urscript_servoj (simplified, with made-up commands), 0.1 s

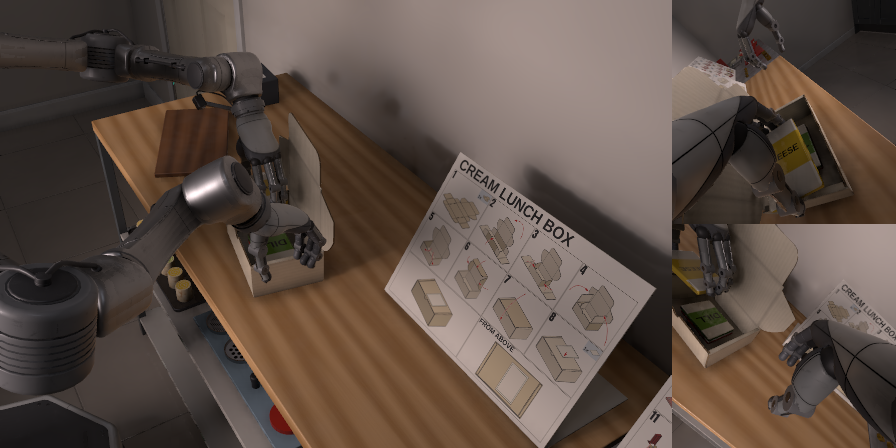R joints 63 74 -74 123 50 -51 56, 630 -248 167, 0 0 -100, 93 36 0, 57, tips 13 14 134, 25 87 136, 6 87 136, -11 87 131. L joints 59 37 -51 96 84 -66 -20, 650 29 128, -4 -3 -100, -17 99 -3, 104, tips 8 14 131, 25 -113 135, 7 -113 135, -11 -113 132. Torso joints 729. Base. Camera 418 -1110 920, 26 75 -60, 94 -33 0
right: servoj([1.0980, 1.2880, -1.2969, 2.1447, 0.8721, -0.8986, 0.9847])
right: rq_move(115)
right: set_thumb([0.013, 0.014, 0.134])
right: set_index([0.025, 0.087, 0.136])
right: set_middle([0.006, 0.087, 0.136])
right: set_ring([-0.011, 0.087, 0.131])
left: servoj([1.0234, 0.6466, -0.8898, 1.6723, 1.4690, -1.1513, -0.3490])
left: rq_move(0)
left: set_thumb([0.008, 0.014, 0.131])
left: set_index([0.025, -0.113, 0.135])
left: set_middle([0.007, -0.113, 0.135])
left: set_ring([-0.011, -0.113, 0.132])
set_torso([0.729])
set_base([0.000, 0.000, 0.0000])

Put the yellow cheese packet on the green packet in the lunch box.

right: rq_move(116)
right: set_thumb([0.013, 0.015, 0.135])
right: set_ring([-0.011, 0.088, 0.131])
left: servoj([1.0638, 0.5411, -0.9168, 1.5672, 1.4815, -1.1571, -0.4383])
left: rq_move(19)
left: set_thumb([0.005, 0.006, 0.132])
left: set_index([0.025, -0.102, 0.138])
left: set_middle([0.006, -0.108, 0.136])
left: set_ring([-0.010, -0.111, 0.132])
